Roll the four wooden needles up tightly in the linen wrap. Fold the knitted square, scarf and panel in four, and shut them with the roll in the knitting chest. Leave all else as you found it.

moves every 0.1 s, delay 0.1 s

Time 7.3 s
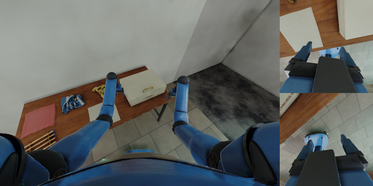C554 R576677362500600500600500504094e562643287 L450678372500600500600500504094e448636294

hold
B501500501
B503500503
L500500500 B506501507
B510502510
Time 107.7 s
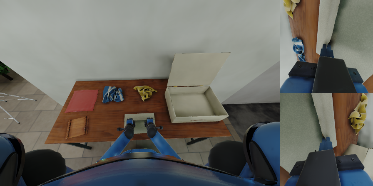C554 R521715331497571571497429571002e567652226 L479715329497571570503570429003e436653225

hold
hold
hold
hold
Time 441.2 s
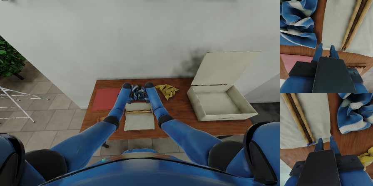C554 R520703371500600500496500600025e541638294 L475703370500600500504500400027e458637292

hold
hold
hold
R500511501 L500511500
R501523501 L500523501
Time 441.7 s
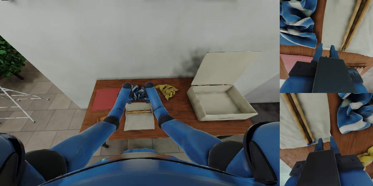C554 R520703372500600500496500600025e540637295 L475704370500600500504500400027e458636292

R501527501 L500527501
R501525502 L500525501
R501518501 L500518501
R500510500 L500510500
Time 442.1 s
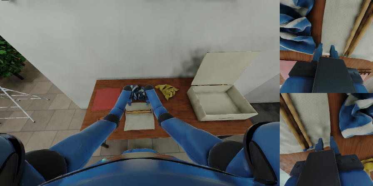C554 R520715372500600500496500600025e540635298 L475715370500600500504500400027e459634295

R500505499 L500504500
R500503499 L500502500
L500502499
R500501500
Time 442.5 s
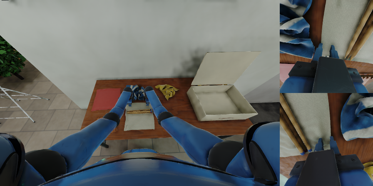C554 R520717372500600500496500600025e540635299 L475718371500600500504500400027e459633296

L500500500500500500497
R500500500 L500500500500500500509
L500500500
hold
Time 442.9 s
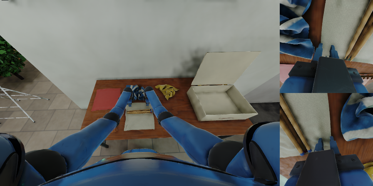C554 R520717372500600500496500600025e540635299 L475718370500600500504500400026e459633296

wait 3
R500500500
R500501500 L500501500
R500502500 L500503500
L500503499
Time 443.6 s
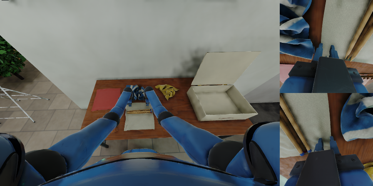C554 R520718373500600500496500600025e540634299 L475718371500600500504500400026e459633297

R500501500 L500503499
R500502500
R500502500500500500497 L500503499499500500495
R500503500
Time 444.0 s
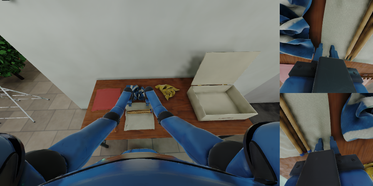C554 R520718373500600501496499600025e540634299 L475718371500600500504500400026e459632297

hold
hold
hold
hold
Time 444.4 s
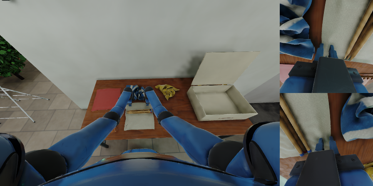C554 R520718373500600501496499600022e540634299 L475718371500600500504500400021e459632298

R500502499499500500495 L500503499500500500496
R500503498 L500503498
R500503498500500500496 L500503497499500500496
R500503496 L500503496
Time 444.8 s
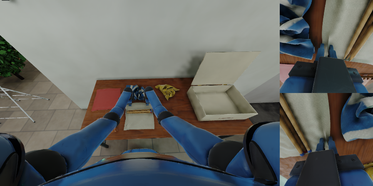C554 R520718373500600501496499600013e540635299 L475718371500600500504500400014e459633297

R500503496499500500496 L500503496500500500496
R500503496 L500503495
R501503496500500500497 L500504496499500500497
R501503496 L500504496
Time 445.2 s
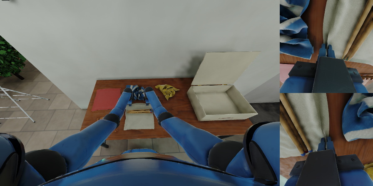C554 R520718372500600501496499600003e540636297 L475718369500600501504501400004e459634295

R500504497499500500497 L499503497499500500497
R500504497 L499503496
R500503496 L500504497
R500503495 L500504496
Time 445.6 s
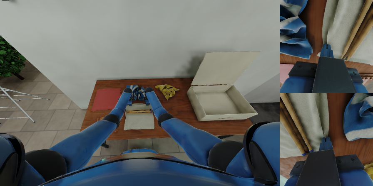C554 R520718371500600501496499600002e540637296 L475718369500600501504500400002e458635294

R500504496 L500504495
R501504497
R501504497
hold
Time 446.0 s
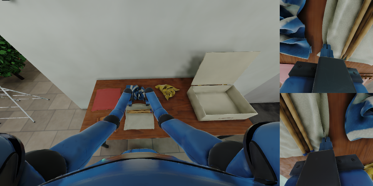C554 R520718370500600501496499600002e540637296 L475718368500600501504501400002e458636294

hold
hold
hold
hold
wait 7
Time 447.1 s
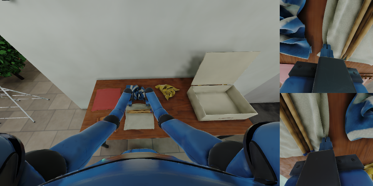C554 R520718370500600501496499600002e540637296 L475718368500600501504501400002e458636294

hold
hold
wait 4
R500501498500500500500 L500501497500500500500
R500497497501500500500 L500497496501500500500
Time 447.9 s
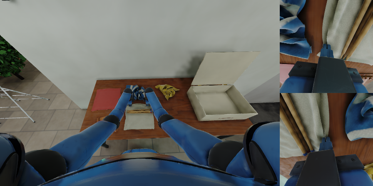C554 R520718370500600501496499600002e541638295 L475718368500600501504501400002e458636292

R500492497502500500500 L500492497502500500500
R500488496503500500500 L500488496503500500500
R500486494505500500500 L500486494505500500500
R500487492507500500500 L500486491507500501500
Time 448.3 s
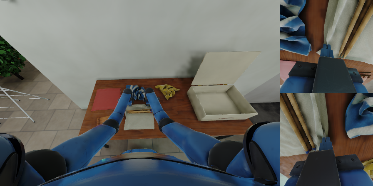C554 R520713367500600506496494600002e542642288 L475713365500600506504506400002e457641285

R501487490508500500500 L500487490508500501500
R501488489509500500500 L501489490509500500500
R500490489509500501500 L501490489509500500500
R500491489509500501500 L500491489509500501500
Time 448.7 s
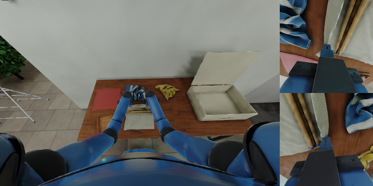C554 R520708363499598519496481598002e544648276 L475708361499598519504519402002e455647273

R501494489510500500500 L500494489510500501500
R501497489510500500500 L501496488510500500500
R500497489510500500500 L500497488510500500500
R500497488510500500500 L500498489510500500500
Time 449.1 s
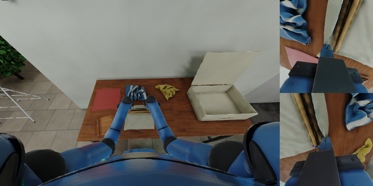C554 R521706358499594533496467594002e547652263 L475706356499594533504533406002e453652260

R500499489510500501500 L501499489510500501500
R501501490510500501500 L501500489510500501500
R500502490510500501500 L500502490510500500500
R500503490511500500500 L500503491510500500500
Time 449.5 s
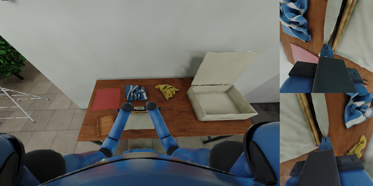C554 R521706354498589545496455589002e550654254 L476706352498589545504545411002e451653251

R501504490511500500500 L501504490510500500500
R501504490510500500500 L501504490510500500500
R500506490510500501500 L500506490511500501500
R500507491510500501500 L500507491510500501500
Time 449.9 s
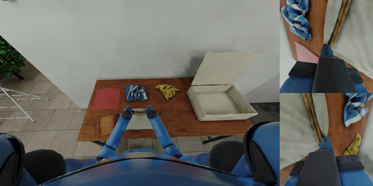C554 R521708349497580560497440580002e555654241 L476708347497580560504560420002e446654239

R501508492509500500500 L500508492509500500500
R501507493508500500500 L500507493508500500500
R500506494507500500500 L500506495507500500500
R500504495505499500500 L500504496505500500500
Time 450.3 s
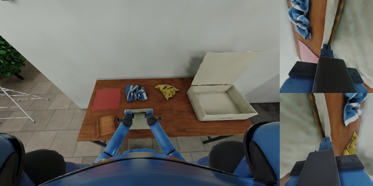C554 R521711346497572569497431572002e559654235 L476711344497572569504569428002e443654233

R500502498 L501502497
hold
hold
hold
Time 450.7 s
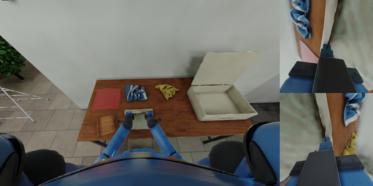C554 R521712345497571571496429571002e559654234 L476711343497571571503571429002e443654232

hold
hold
L499500501
hold
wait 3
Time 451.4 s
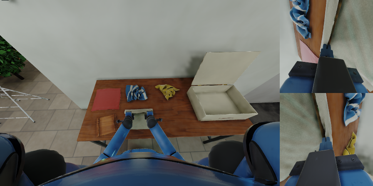C554 R521712345497571571496429571002e559654234 L476712344497571571503571429002e443654232

R500501499500501500510 L500500499500500500510
L500501499
L500501499
hold
R500500500
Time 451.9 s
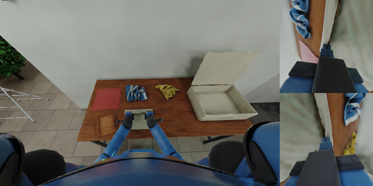C554 R521712345497571571497429571002e559654235 L476712343497571570504571429008e443654232

R500500499 L500500499
R500501496 L500500496
R500500491500500500503 L500500491500500500503
R501497486498500500500 L500497486498500500500
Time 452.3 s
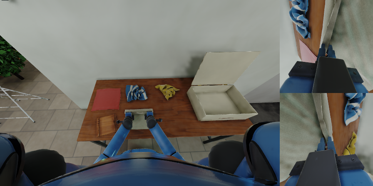C554 R521712344497571571497429571015e560654233 L476712342497571571504571429015e442654230

R501493482495500500505 L501493482494500500505
R501490480491500500500 L501489480491500500500
R501488479487500499503 L501488479488500500503
R501491479485500499500 L501492479485500499500
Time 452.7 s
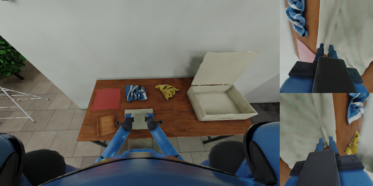C554 R522710337497576565497435576020e562653230 L476709335497576565504565424020e440653228

R500495479484500500500 L501495479484500499500
R501496479483500500500 L501496479483500499500
R501496478483500499504 L501496478483500499504
R501496478483500499500 L501496478483500499500
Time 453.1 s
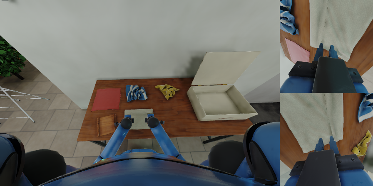C554 R522706328498589546497454589023e561653231 L477706326498589546504546411023e441654228

R500496479483500499500 L501496479483500500500
R500496480484499499500 L501496481484500500500
R501496483486500500503 L501497483486500499503
R501497486489500500500 L500497486489500499500
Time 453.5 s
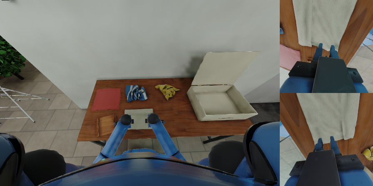C554 R522704317499598521495479598030e559654235 L477704316499598520504520402030e443654232

R501498490492500500500 L500498490492500500500
R500499495 L500499495
R500499499498500499500
hold
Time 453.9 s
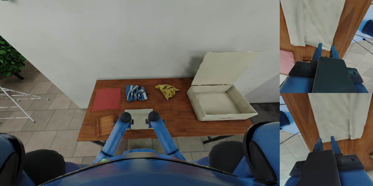C554 R523704314499599511496489599030e558654236 L477704312500599511504511401030e444654233

R500500500500500500500
hold
hold
R500511498497500500497 L500511498496500500497
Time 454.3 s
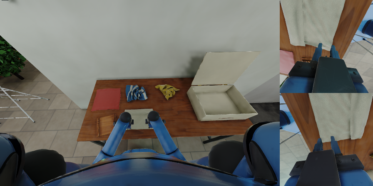C554 R523704314500599511495489599030e558654236 L477704312500599511504511401030e444654233

R500523495493500500496 L500523496493500500500
R500528495493500500500 L500527497493500500500
R500526496494500500500 L500526498494500499500
R500518498 L500518498
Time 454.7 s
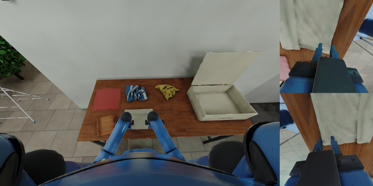C554 R523714312500600502495498600026e557654239 L477713311500600502504502400027e446654237

R500509499 L500509499
R500505499 L500505499
R500503500 L501503500500500500497
R500502500 L500502500500500500509
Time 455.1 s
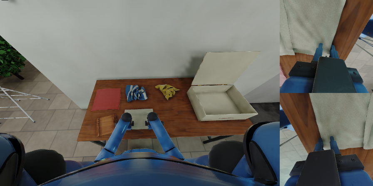C554 R523718312500600500495500600026e556654239 L477718311500600500505500400024e446654237

L500501500
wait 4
R500502500 L500501500
L500502500
hold
hold
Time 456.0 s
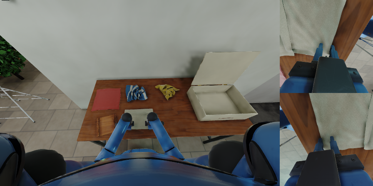C554 R523718312500600500495500600026e556654240 L477718311500600500504500400026e446654237

hold
L500503500
R500501500500500500495 L500503500500500500496
L500502500
R500502500 L500502500500500500496
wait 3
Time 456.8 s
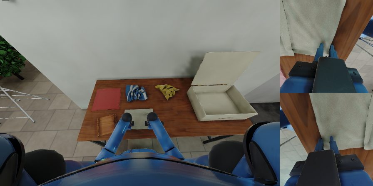C554 R523718312500600500495500600021e556654240 L477718311500600500504500400022e446654238

R500502501500500500496 L500502500500500500495
L500502501
R500502502500500500496 L500503502500500500490
R500502503 L500502503
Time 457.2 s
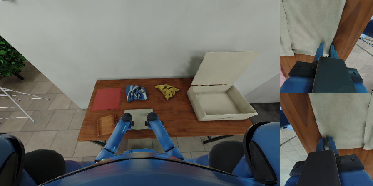C554 R523718312500600500495500600014e556654240 L477718311500600500504500400012e446654238

R500502503500500500496 L499502503500500500497
R500502503 L499503504
R500502503500500500497 L500503504500500500497
R500502504 L500502503
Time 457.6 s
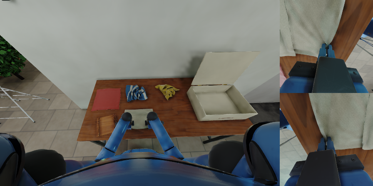C554 R522718313500600500495500600010e556654241 L477718312500600500504500400009e446654239

R500502504500500500497 L500502503
R500502503 L500502504
R500502503 L499502504
R500502503 L499502504
